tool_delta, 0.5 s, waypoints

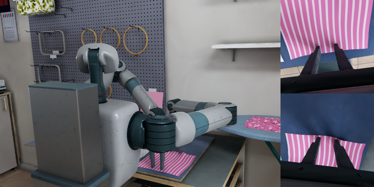R 175 627 1467, 0 100 0, 86 0 -51, 40. L 61 627 1279, 0 100 0, 86 0 -51, 40. Base. Camera 657, -1 20 98, 100 4 0

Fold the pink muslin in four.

R500500506499500500499 L500500504500500500499 B500500500
